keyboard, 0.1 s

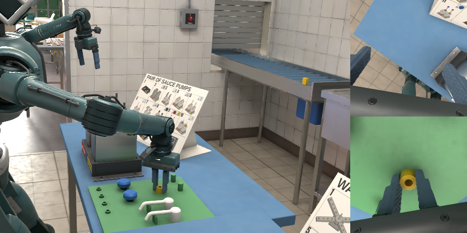R -23 597 1224, 0 100 0, -93 0 36, 21. L -362 306 1815, 12 99 11, 71 -1 -71, 107. Base. Camera 623, 1 28 96, 100 -4 0

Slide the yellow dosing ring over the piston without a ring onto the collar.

R> r10 w1 q1 x9
